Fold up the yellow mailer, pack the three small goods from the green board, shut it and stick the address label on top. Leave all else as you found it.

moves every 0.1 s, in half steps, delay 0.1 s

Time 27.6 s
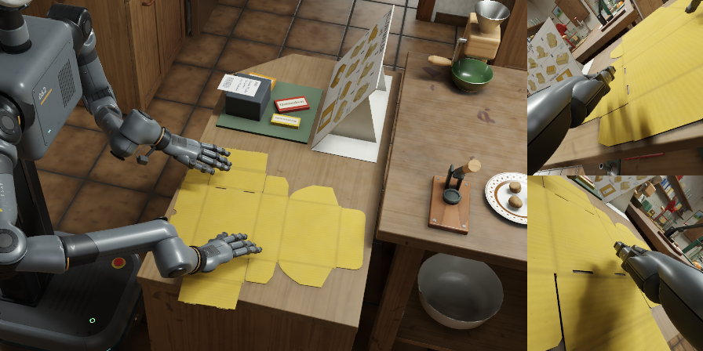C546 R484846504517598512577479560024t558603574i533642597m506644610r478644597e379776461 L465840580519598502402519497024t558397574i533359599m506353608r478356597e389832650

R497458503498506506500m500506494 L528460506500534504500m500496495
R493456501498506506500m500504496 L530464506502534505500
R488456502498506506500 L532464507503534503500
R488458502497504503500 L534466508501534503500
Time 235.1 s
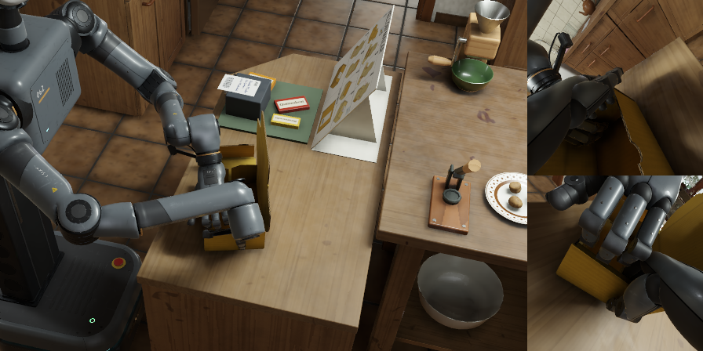C546 R498839518504600500502500600003t516538622i524557624m506559623r486560621e414780485 L480830533516599495490507599000t566405580i527419605m506414611r484421606e437810636

Rt506521491i499488495r499496499
Rt505519492i500489495m500494497r499497499 Lm500512501
Rt505518494i500490496r499497499
Rt504517494r499497499
Rt504516495i500491497m500495498r499497499 Lm500512501
Rr499497499
Rt504515495r499497499 Lm500513501
Ri500492497m500496498r499497499 L503548508
R503512499i500492497r499497499 L502534505
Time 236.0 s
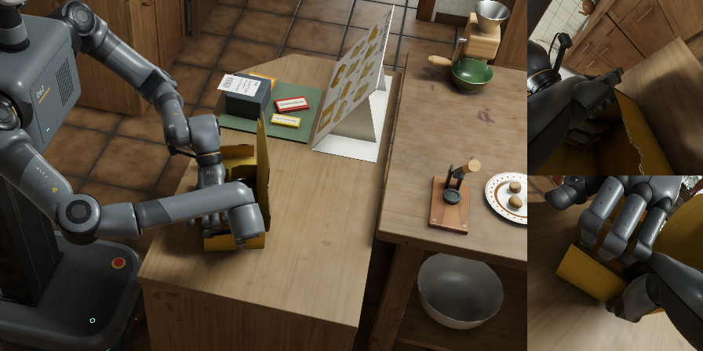C546 R498839518504600500502500600004t517537623i524557624m506559624r486561621e414780485 L480830533516599495490506599000t566405580i527419605m506415611r484421606e437810636

R503510499i500492497r499497499 L503520503
R503508499i500492497r499497499 L502508501m500512501
R501504498t503514495i500492497r499497499 L502494501m500510500
R501502498 L502482501
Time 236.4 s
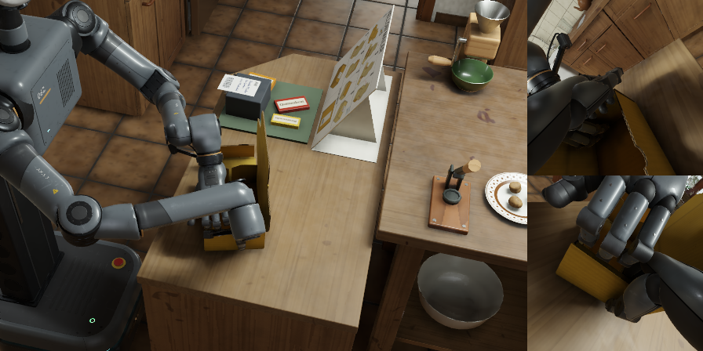C546 R498839518503600500502500600005t517537623i524557624m506559623r486561621e414780485 L480829533513599501490500599000t566405580i527419605m506424612r484421606e438808634

R501500498 L502472496m500493499
Lm500490499
Lm500490499
hold
